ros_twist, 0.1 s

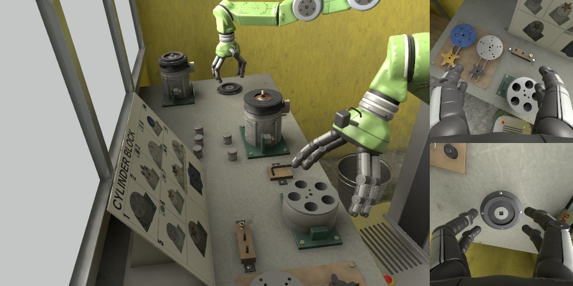R 508 -560 66, 0 0 -100, 100 7 0, 81, tips 18 -48 146, 18 48 147, -18 48 147, -18 -48 147. L 592 287 200, 54 9 -84, 21 -98 3, 126, tips 18 74 147, 18 -74 147, -18 -74 147, -18 74 147. Base. Camera 899 689 637, -19 -80 -57, -96 29 -8

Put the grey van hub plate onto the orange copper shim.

right_twist: {linear: {x: 0.000, y: -0.006, z: -0.004}, angular: {x: 0.00, y: 0.00, z: 0.00}}
right_gripper: {position: 0.081}
right_thumb: {thumb_x: 0.000, thumb_y: 0.000, thumb_z: 0.000}
right_index: {index_x: 0.000, index_y: 0.000, index_z: 0.000}
right_middle: {middle_x: 0.000, middle_y: 0.000, middle_z: 0.000}
right_ring: {ring_x: 0.000, ring_y: 0.000, ring_z: 0.000}
left_twist: {linear: {x: 0.000, y: 0.000, z: 0.000}, angular: {x: 0.00, y: 0.00, z: 0.00}}
left_gripper: {position: 0.126}
left_thumb: {thumb_x: 0.000, thumb_y: 0.000, thumb_z: 0.000}
left_index: {index_x: 0.000, index_y: 0.000, index_z: 0.000}
left_middle: {middle_x: 0.000, middle_y: 0.000, middle_z: 0.000}
left_ring: {ring_x: 0.000, ring_y: 0.000, ring_z: 0.000}
cmd_vel: {linear: {x: 0.000, y: 0.000}, angular: {z: 0.00}}
